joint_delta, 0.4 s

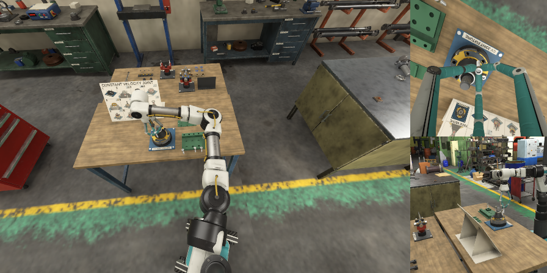R joints 100 80 -84 99 92 -102 2, 502 -567 164, 1 -2 -100, 96 29 0, 10, tips 0 -11 198, 10 6 199, -10 6 198. Torso joints 320. Base. Head -76 56. Camera 45 -81 993, 13 -54 -83, -97 -24 0

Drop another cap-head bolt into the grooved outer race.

R486480485489492533467497t500515494i479487490m522488490 B500500500
